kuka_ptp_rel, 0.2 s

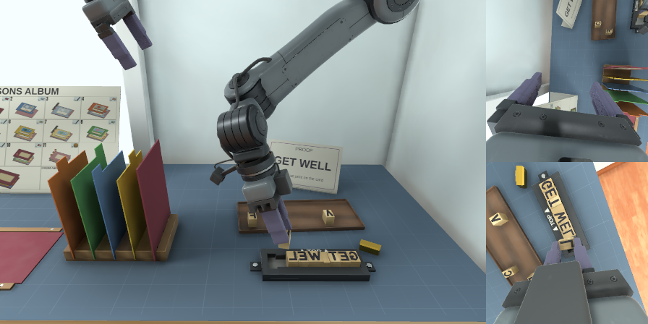R joints 13 34 -90 90 -60 -64 -99, 45 -225 79, -19 -32 -93, -86 50 0, 29. L joints 71 34 -99 117 -49 -24 -136, 372 2 372, 13 -45 -89, -88 36 -31, 94. Torso joints 738. Base. Camera -403 -20 442, 87 -25 -41, -28 -96 0

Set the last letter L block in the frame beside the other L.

R: PTP_REL {A1 2.04, A2 -2.90, A3 -6.41, A4 -1.89, A5 3.19, A6 -2.43, A7 -6.39}
R: GRIP(19.9)
